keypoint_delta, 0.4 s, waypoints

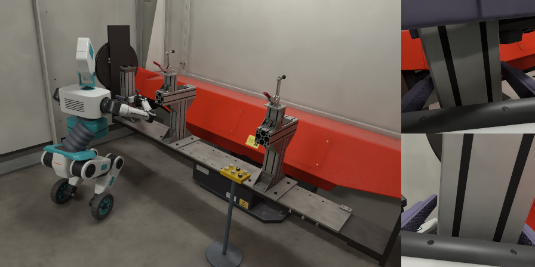R -636 820 2583, -82 0 57, 57 0 82, 128. L -560 913 2575, 88 -2 48, 48 1 -88, 128. Base. Camera 1043, 3 41 91, 100 -7 0

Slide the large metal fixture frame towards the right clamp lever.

R500497497500499500500497500 L500496498499501499499499499 B499500499
